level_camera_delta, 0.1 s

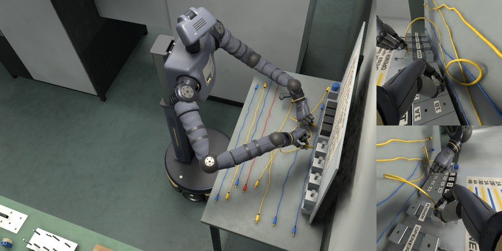R 401 1533 900, 67 69 -26, 36 0 93, 2, tips 15 35 125, 16 59 126, 7 45 64, -10 43 57, -22 41 52. L 477 1638 1092, 67 69 -27, 37 0 93, 2, tips 15 -34 124, 16 -58 125, 7 -44 65, -10 -42 58, -22 -41 52. Base. Camera 1689, -9 82 56, 99 11 0

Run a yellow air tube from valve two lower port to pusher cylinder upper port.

R503500499501499501498t501513496i502486496m500500499r500500499l500501499 L506500497499501498499t501489497i502511496m500499498r500499498l500500499 B500500500
